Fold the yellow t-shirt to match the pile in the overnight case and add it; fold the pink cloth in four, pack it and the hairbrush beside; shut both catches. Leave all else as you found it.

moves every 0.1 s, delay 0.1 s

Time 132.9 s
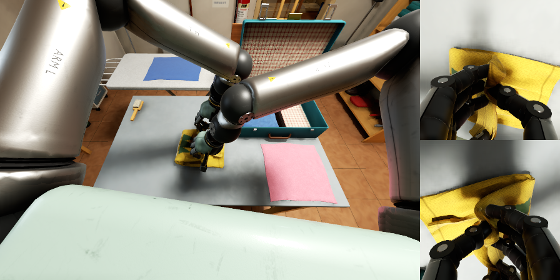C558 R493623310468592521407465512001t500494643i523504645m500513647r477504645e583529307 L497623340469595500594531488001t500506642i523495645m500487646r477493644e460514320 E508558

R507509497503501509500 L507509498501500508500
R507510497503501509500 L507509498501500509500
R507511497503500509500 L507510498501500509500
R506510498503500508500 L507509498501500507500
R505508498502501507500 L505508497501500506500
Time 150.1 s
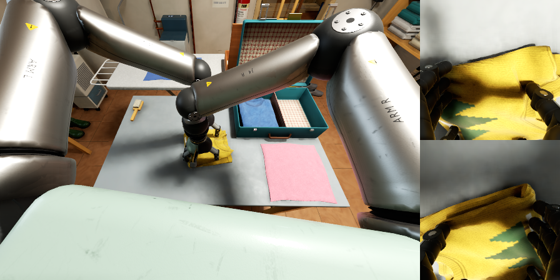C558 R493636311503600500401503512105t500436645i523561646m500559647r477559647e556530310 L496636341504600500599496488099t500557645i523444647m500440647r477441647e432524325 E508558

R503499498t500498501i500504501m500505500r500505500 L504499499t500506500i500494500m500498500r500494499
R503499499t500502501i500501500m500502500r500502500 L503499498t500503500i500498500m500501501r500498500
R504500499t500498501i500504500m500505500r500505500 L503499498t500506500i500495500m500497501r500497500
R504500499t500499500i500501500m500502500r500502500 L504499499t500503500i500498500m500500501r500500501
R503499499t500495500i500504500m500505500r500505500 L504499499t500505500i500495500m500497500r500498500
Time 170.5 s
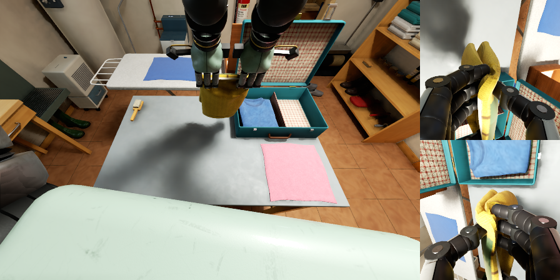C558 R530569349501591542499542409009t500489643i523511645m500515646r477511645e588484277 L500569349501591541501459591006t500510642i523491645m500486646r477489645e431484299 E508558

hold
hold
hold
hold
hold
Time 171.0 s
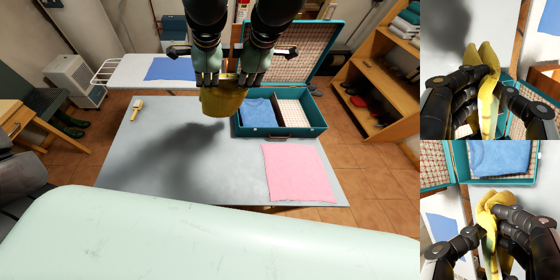C558 R530569349501591542499542409009t500489643i523511645m500515646r477511645e588484277 L500569349501591541501459591006t500510642i523491645m500486646r477490645e431484299 E508558

hold
hold
hold
hold
hold
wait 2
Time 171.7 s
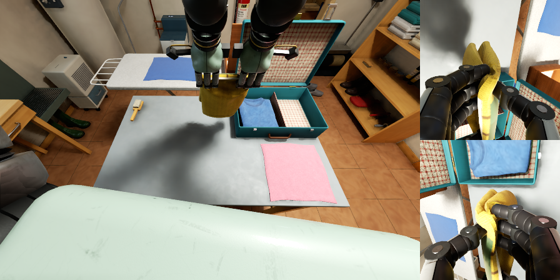C558 R530569349501591542499542409009t500489643i523511645m500515646r477511645e588484277 L500569349501591541501459591006t500510642i523491645m500486646r477490645e431484299 E508558

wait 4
B501497501
B503488504
B505474509
L504499499 B508461514
B511451517
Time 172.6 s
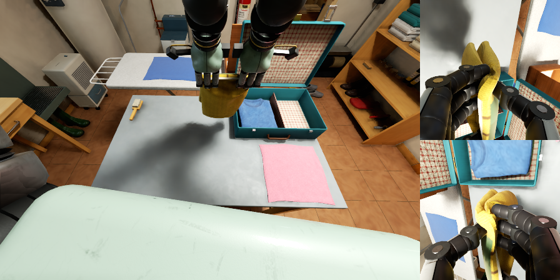C558 R530569349501591542500542409009t500489643i523511645m500515646r477511645e591484277 L501569349501591541501459591006t500510642i523491645m500486646r477490645e434484300 E508558

B513444519
B513442520
B512445520
B511452517
B509460514
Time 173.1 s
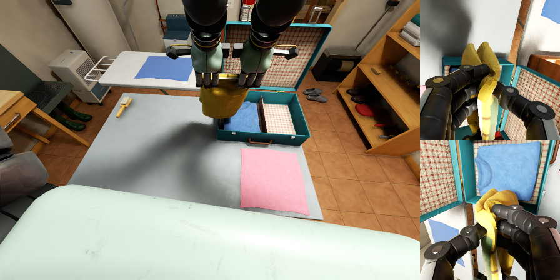C558 R529569349500591542499542409009t500489643i523511645m500515646r477511645e587484277 L500569349500591541501459591006t500510642i523491645m500486646r477490645e430484299 E508558

B506473509
B503488505
hold
L494499499
hold
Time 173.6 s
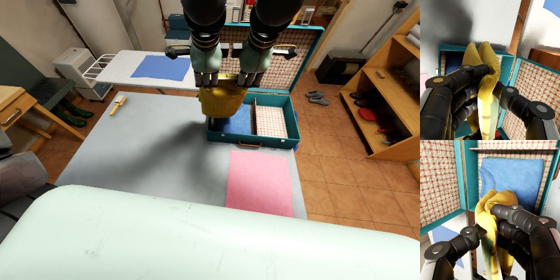C558 R529569349500591542499542409009t500489643i523511645m500515646r477511645e586484277 L499569349500591541501459591006t500510642i523491645m500486646r477490645e429484299 E508558

hold
hold
hold
hold
hold
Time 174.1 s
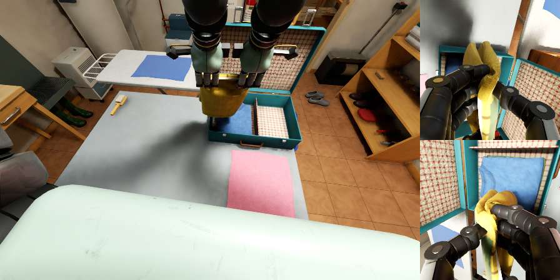C558 R530569349500591542499542409009t500489643i523511645m500515646r477511645e588484277 L500569349501591541501459591006t500510642i523491645m500486646r477490645e431484299 E508558

hold
hold
hold
hold
hold
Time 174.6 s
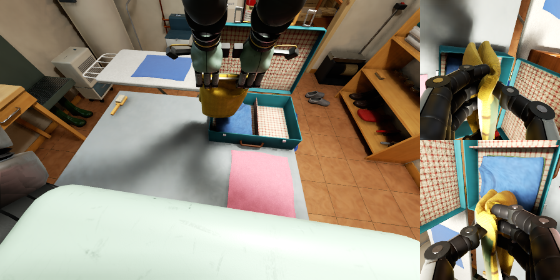C558 R530569349501591542499542409009t500489643i523511645m500515646r477511645e588484277 L500569349501591541501459591006t500510642i523491645m500486646r477490645e431484299 E508558

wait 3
R503499501 L503500501
R506500503500501500500 L506500504501501500500
R510500506501502500500 L509500508501502500500
R512500508501502500500 L512500511502502500500
R515501511501503500500 L515501514502503500500
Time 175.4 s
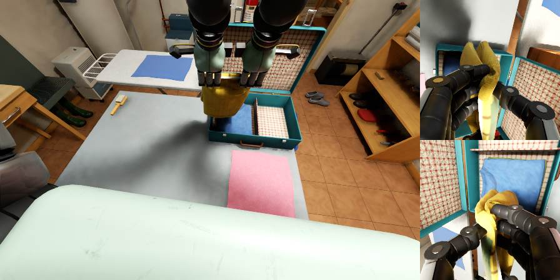C558 R532569351501590543498543410009t500489643i523511645m500515646r477511645e589485277 L503569351501591542502458591006t500510642i523491645m500486646r477490645e433484300 E508558

R516502513502504500500 L516502516502503500500
R516503514502503499500 L515503518502503500500
R515503515502503499500 L514503519502504500500
R513503516502503500500 L513503519502504499500
R511503516502503500500 L512503520502503499500
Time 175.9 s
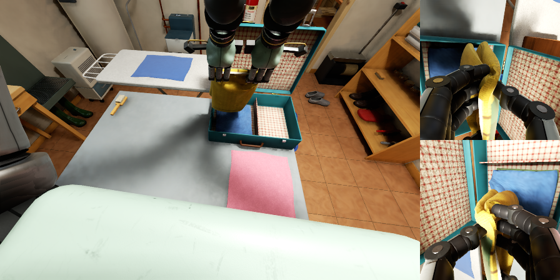C558 R540571359504589545493545411009t500489643i523511645m500515646r477511645e591487278 L511571361503589545508455589006t500510642i523491645m500486646r477490645e441487304 E508558

R510504517502503500500 L510504520502502499500
R509505519502502500500e496506509 L509505520502501500500e514507506
R508506520e495506509 L508506521502501500500e515507506
R508507521502500499500 L508506521
R507507521 L507506521
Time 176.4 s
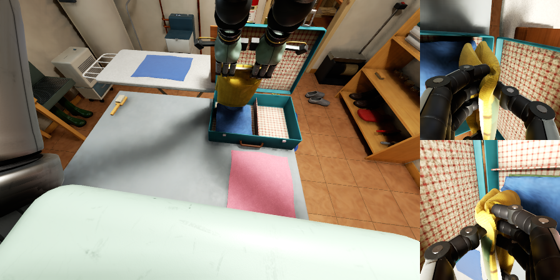C558 R546574369506588547489547413009t500489643i523511645m500515646r477511645e591491282 L517574373505588547511453587006t500510642i523491645m500486646r477490645e448491307 E508558

R506507521 L506507521502500499500
R505508521501500500500 L505508521
R504508520502500500500 L504509520
R503508518 L503507518501500500500
R502507516 L501506515
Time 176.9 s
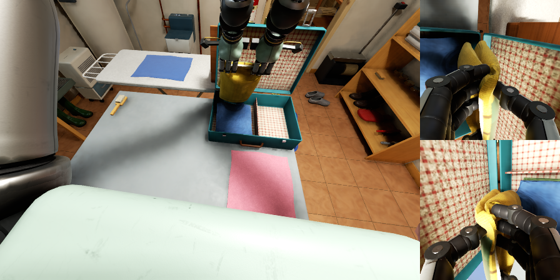C558 R550578381506587549490549413009t500489643i523511645m500515646r477511645e589496288 L521579385506587548510451587006t500510642i523491645m500486646r477490645e454497311 E508558

R500505512501500500500 L500505512
R499503507 L499503508501500499500
R499501503 L499501503
L499499499501500500500
hold
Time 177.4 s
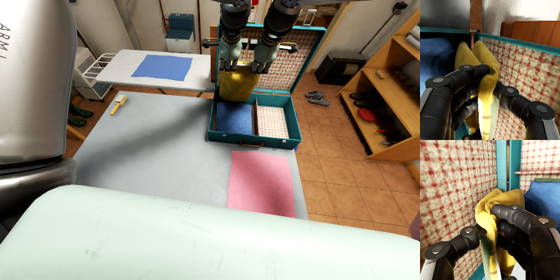C558 R550581387506587549490550414009t500489643i523511645m500515646r477511645e586499291 L521581391506587549510450586006t500510642i523491645m500486646r477490645e457501313 E508558

hold
hold
R500499499
L499500499
hold
hold
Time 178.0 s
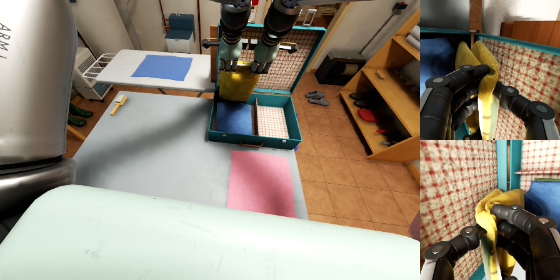C558 R550581388506587550490550414009t500489643i523511645m500515646r477511645e586499291 L521581391506587550510450586006t500510642i523491645m500486646r477490645e457501313 E508558

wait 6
R499501497 L499501497
R499504495 L499504496
R500507493499500500500 L500507494499500500500
R500509492 L500509492498500500500
R500511490498500500500 L499512490498500500500
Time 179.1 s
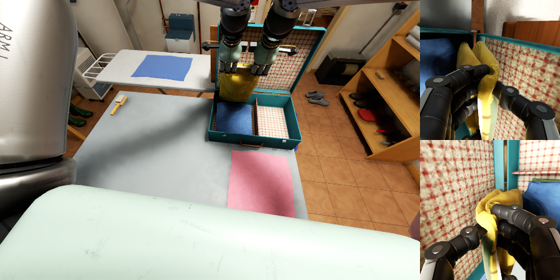C558 R550583386506587549490549414009t500489643i523511645m500515646r477511645e587500292 L521584390506587549510451586006t500510642i523491645m500486646r477490645e457501314 E508558

R499513488497500500500 L499513488498500500500
R499513488497500500500e500503502 L499513488497500500500
R499514487497500501500 L498513488497500500500
R498513487496500501500 L498513487496500500500
R498513487496500500500 L498513487496500501500e503504502
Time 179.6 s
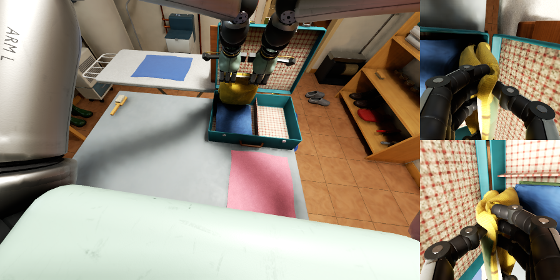C558 R550591381506589545489545412009t500489643i523511645m500515646r477511645e589501292 L521591384506589545511455589006t500510642i523491645m500486646r477490645e455503315 E508558

R498512488496500500500 L498513487496500501500e503503501
R498513487496500501500 L498512487496500500500
R498513487496500501500 L497512487495500500500
R498512487495500500500m500492498 L497513487495500501500
R498512487494500500500 L497513487495500501500m500507498
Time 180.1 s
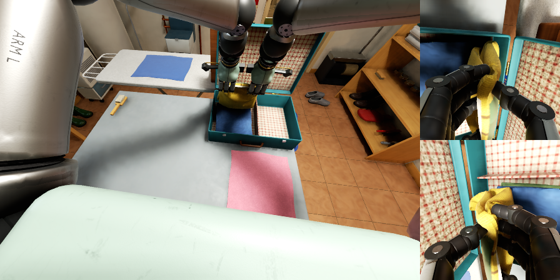C558 R549598374504592538489538408009t500489643i523511645m500515646r477511645e590503293 L520598378505593537511462592006t500510642i523491645m500486646r477490645e455505317 E508558

R498513487494500501500 L498513487495500501500
R498513487495500501500i500497500e505515507 L498512488494500500500
R498512487495500500500e505515507 L498512487494500500500
R499512487494500500500r500496500e500510506 L498512487494500501500
R498512487494500501500t500508497i500497499 L498512487494500501500
